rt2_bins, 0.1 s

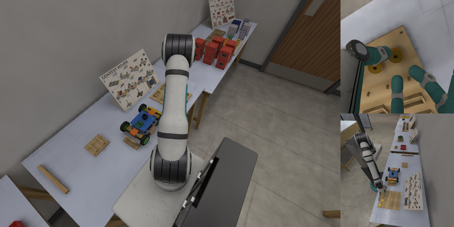R 319 -478 908, -1 1 -100, 99 16 0, 35, tips 0 -26 147, 113 -37 129, 15 20 146, -15 21 146, -111 -36 131. Base. Camera -18 122 1735, 32 -49 -81, -83 -55 0

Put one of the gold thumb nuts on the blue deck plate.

0 128 127 126 128 128 128 199 128 128 128 128 128 128 128 128 128 128 128 128 128 128 128 128 128 128
